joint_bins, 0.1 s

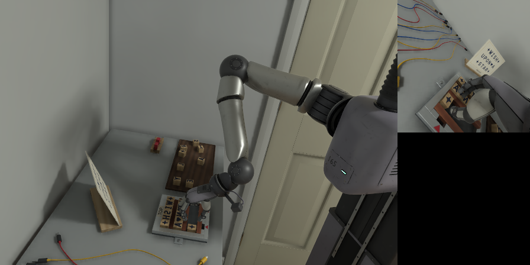R joints 104 37 36 126 30 69 -48, 431 -125 853, 5 -2 -100, 95 -31 5, 29, tips 13 18 104, 20 60 106, 5 60 106, -8 34 52. Torso joints 821. Base. Camera 681 500 1495, -30 -82 -48, -95 27 14

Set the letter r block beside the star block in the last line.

139 143 114 133 117 118 120 93 128 128 128 128 128 128 128 128 128 128 128 128 128 128 128 128
